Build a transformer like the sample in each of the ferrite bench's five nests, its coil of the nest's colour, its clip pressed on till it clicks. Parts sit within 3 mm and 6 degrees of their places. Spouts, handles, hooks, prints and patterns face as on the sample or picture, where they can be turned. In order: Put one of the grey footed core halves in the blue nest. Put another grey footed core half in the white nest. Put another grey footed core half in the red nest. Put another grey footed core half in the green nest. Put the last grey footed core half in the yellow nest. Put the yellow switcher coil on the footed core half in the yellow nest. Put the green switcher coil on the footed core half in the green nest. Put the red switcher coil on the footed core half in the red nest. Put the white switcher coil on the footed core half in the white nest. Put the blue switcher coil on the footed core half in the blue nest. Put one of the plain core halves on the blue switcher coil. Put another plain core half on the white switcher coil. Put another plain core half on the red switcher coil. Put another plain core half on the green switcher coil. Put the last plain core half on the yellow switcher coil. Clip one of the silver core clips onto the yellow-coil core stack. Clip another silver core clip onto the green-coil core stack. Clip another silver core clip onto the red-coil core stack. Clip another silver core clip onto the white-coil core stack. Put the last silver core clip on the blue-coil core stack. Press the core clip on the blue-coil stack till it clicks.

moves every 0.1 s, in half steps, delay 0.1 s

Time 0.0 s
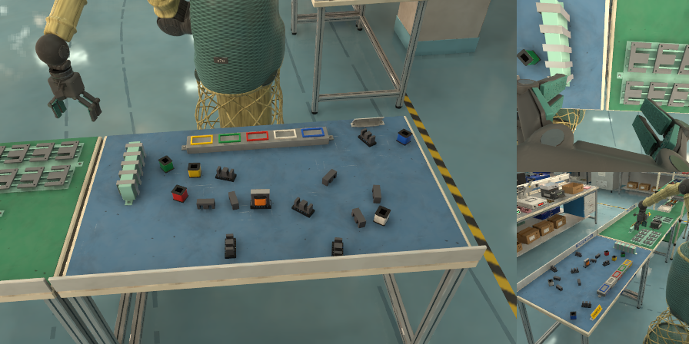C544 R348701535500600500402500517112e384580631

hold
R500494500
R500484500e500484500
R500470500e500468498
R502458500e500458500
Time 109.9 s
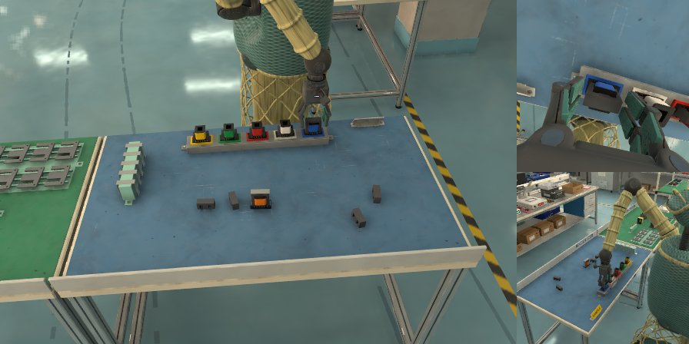C544 R539730561500600500400500493070e471573566

R500496502
R502480502
R502464496500500500504
R506456480500504500500
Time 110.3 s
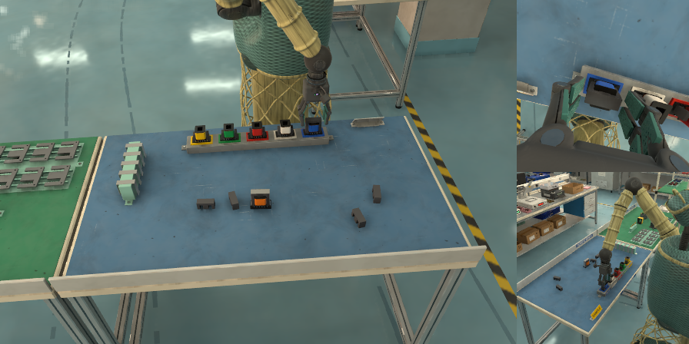C544 R539726560500600500400500493072e469571567

R512458458500510500500e462502500
R520476432500520500500e478516486
R524496416502532500500
R526508412500538500500
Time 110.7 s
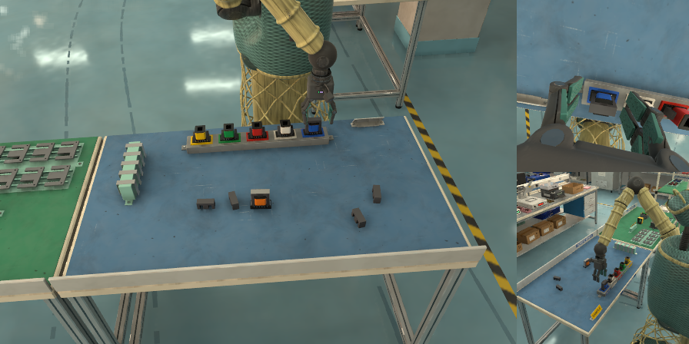C544 R543721547500600500400500509074e464574565

R526512412498538500500e526524476
R524512414498538498500
R522514414498538498500
R524514416498538500500e534528478
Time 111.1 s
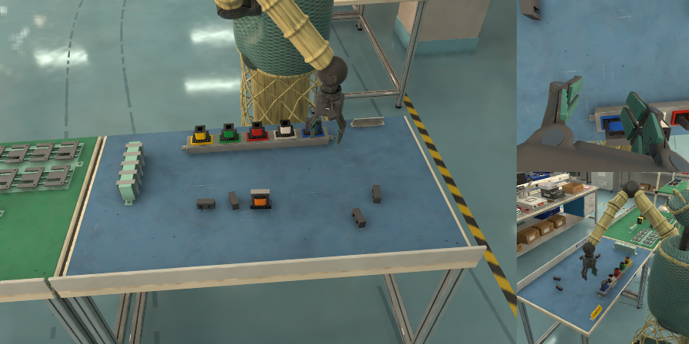C544 R548723527500600500407500537074e470580560

R526514416500538500500
R524514414498538500500
R524514414498538500500e536532478
R526512416498538500500e532538476
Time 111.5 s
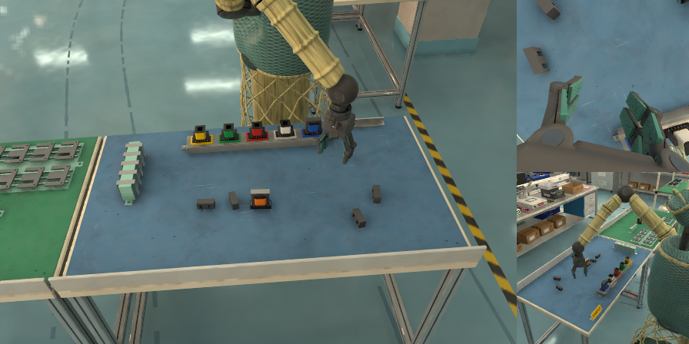C544 R553727509500600501422499563074e478588554

R524514414498538500500
R524514414498538498500
R526512416498538498500e536544478
R526512416498538500500e538548478
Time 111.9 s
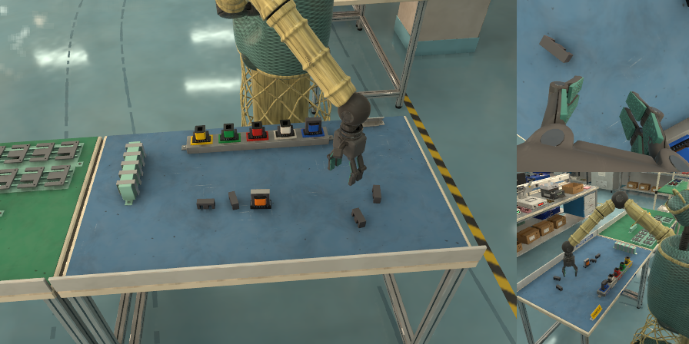C544 R559730490500600501444499583074e485597549

R524516414498538500500e542552480
R526520412498536500500e544560478
R526522414498532500500e542566478
R520526434498522500500e534558482
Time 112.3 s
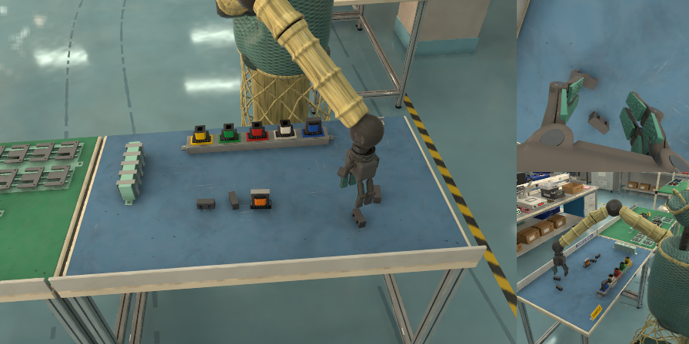C544 R564734470500600501469499595074e495611544

R512528458
R506516482496502500500
R502504496
hold
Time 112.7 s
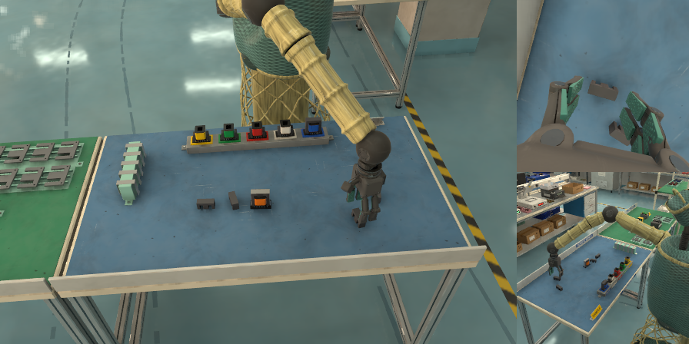C544 R566737465500600500473500596074e498617542

hold
hold
R500500500
R500506500
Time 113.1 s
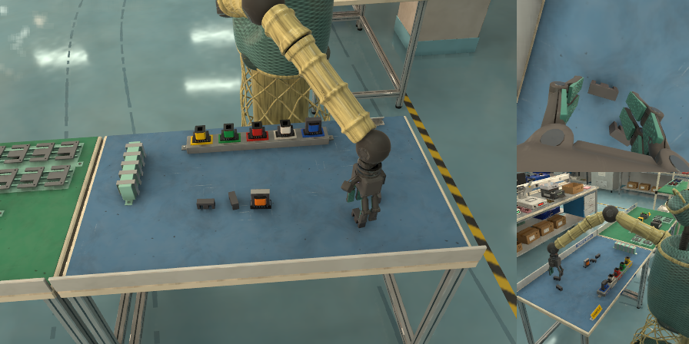C544 R566738465500600500473500596074e498617542

R498520500500502500500
R498532500
R500534500
R500528500
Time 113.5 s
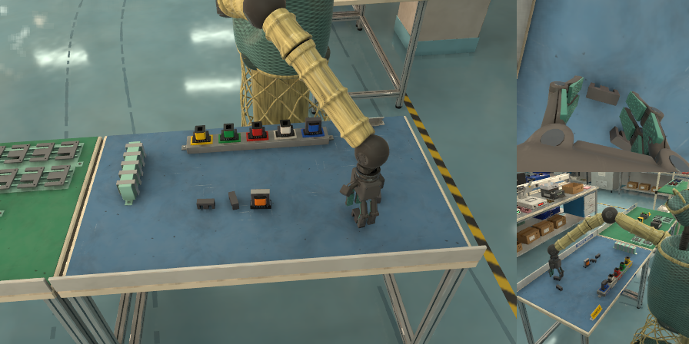C544 R566744464500600500473500596074e499620541

R500520500
R500514500
R500508500
R500504502
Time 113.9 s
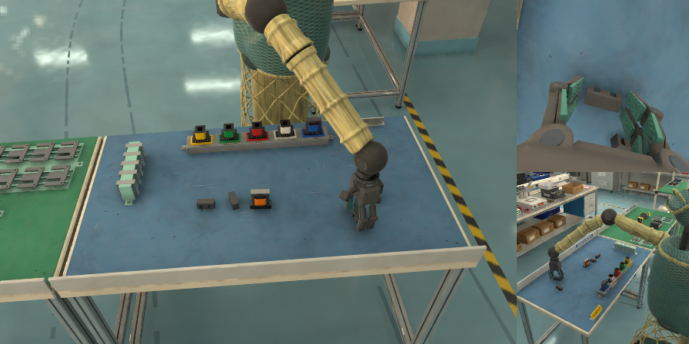C544 R565747464500600500473500596074e500623540

R500500502500500500460
R500498500500500500460
R502500500500500500460
R502500500500500500460
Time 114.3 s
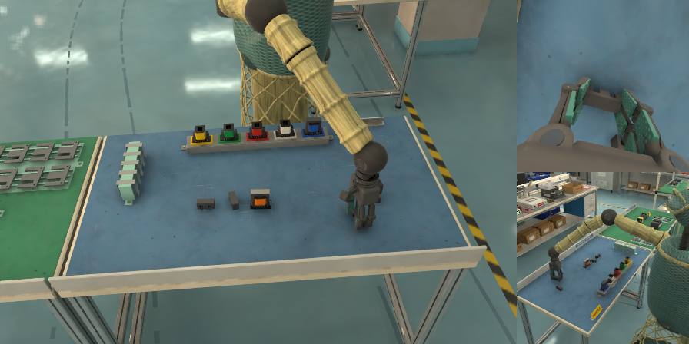C544 R566747464500600500473500596054e500623540

R500498502500500500490
R498482504500500500490
R496464508500498500490e482474506
R484446530500488500500
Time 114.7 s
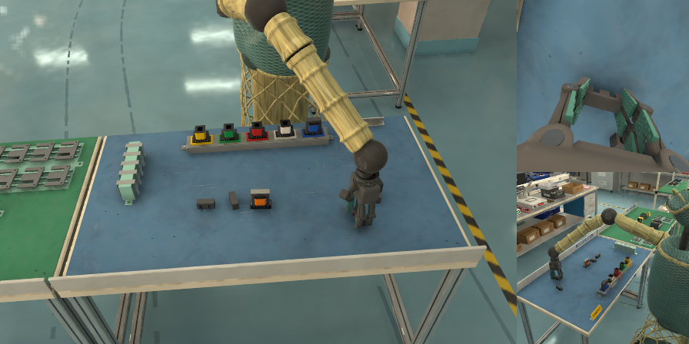C544 R565742466500600500472500596054e498620541

R468440556500478500500
R460448572502470500500
R456464580502466500500e440432522
R456478582502464500500e438442520
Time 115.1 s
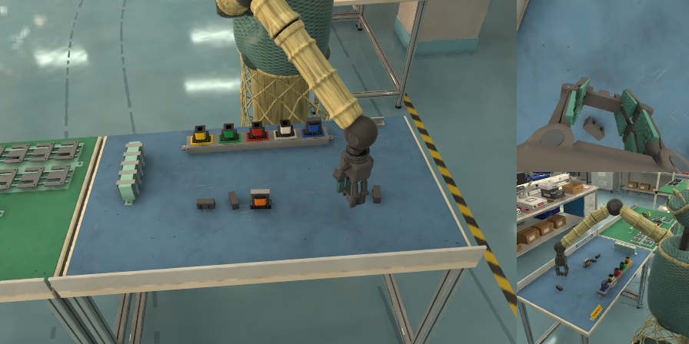C544 R557733480500600499453501588054e487603546

R454482582502462500500e442446522
R454482584502462502500e446450522
R454484586502462502500e446454524
R454486584502464502500e446458524
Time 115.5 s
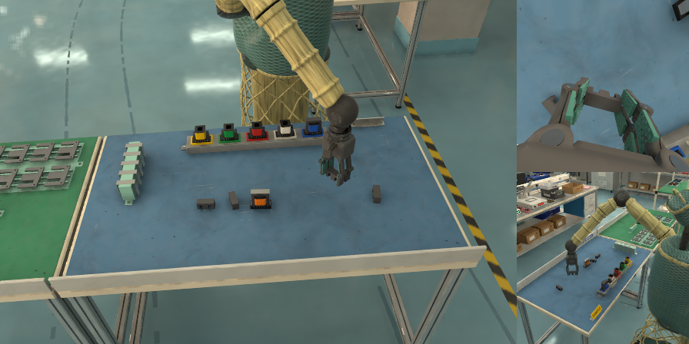C544 R547729498500600499430501571054e475591552

R454488584502464502500
R456486582502462500500
R454486584502462500500e446466526
R454486584502464500500e446470526
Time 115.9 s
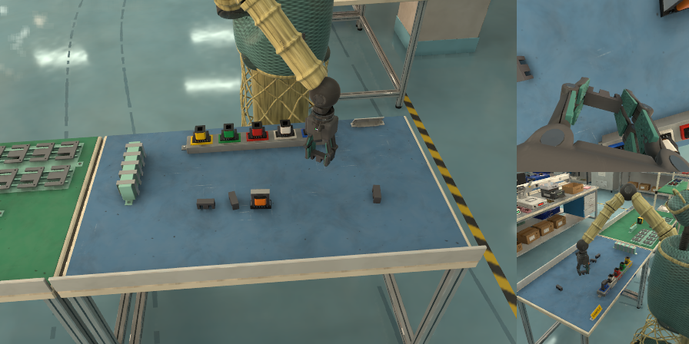C544 R536726519501600499411501546054e464582558

R454486584502462502500e448472528
R456486582502462502500e450474528
R456486582502464502500e450474530
R454486584500464500500e450474532
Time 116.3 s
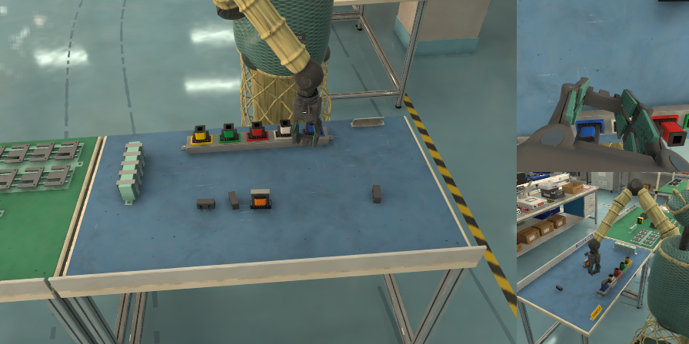C544 R527723535500600500403500523054e453575565

R454486584500462500500e450476532
R454488586502466502500e454478532
R454494584502472502500e462480530
R466504564502482502500e480486520
